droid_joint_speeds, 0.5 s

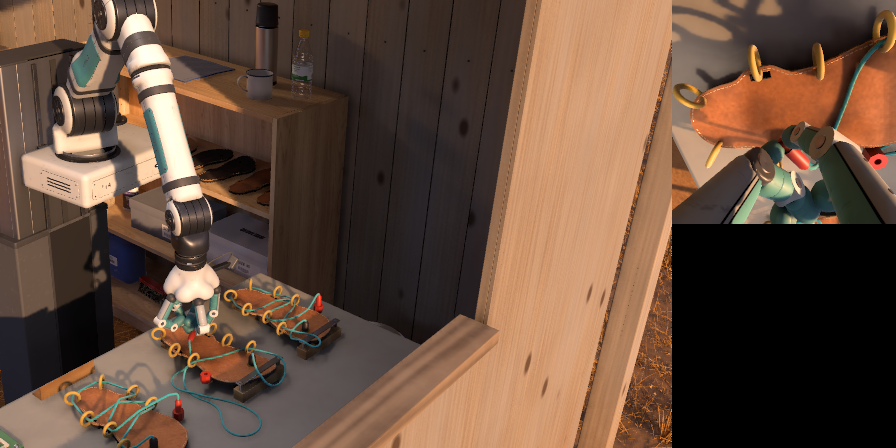R joints 22 37 110 4 34 44, 516 -175 77, -1 5 -100, 34 -94 -5, 37, tips 0 26 108, 10 -3 148, 16 22 108, -16 21 108, -8 -2 147. Torso joints 766. Base. Camera 1419 -1240 975, -44 79 -43, 85 51 7

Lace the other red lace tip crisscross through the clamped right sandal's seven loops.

[0.00, 0.00, -0.01, 0.00, 0.01, 0.03, 0.77, 0.000, 0.000, 0.000, 0.000, 0.000, 0.000, 0.000, 0.000, 0.000, 0.000, 0.000, 0.000, 0.000, 0.000, 0.000, 0.000, 0.000, 0.000, 0.000]
